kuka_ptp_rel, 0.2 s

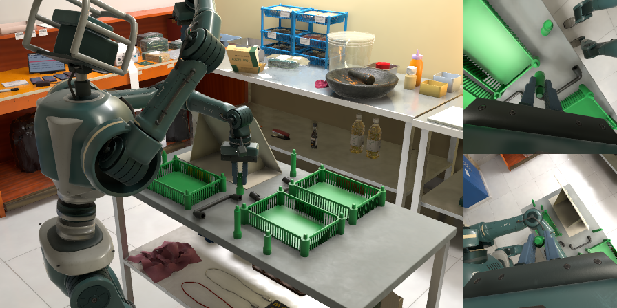R joints 137 2 -90 59 -36 81 -22, 390 136 1422, 2 57 -82, 100 -2 2, 18. L joints 87 7 -92 79 -92 87 -57, 469 -32 995, -1 0 -100, -78 63 0, 18. Torso joints 459. Base. Camera -270 -1314 1726, 44 80 -40, 87 -49 -1

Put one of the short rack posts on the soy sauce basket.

R: PTP_REL {A1 0.00, A2 0.03, A3 0.00, A4 0.05, A5 0.00, A6 -0.02, A7 0.01}
R: GRIP(0.3)
L: PTP_REL {A1 -0.96, A2 -2.97, A3 -0.60, A4 -3.37, A5 -0.66, A6 -0.87, A7 -0.32}
L: GRIP(0.2)
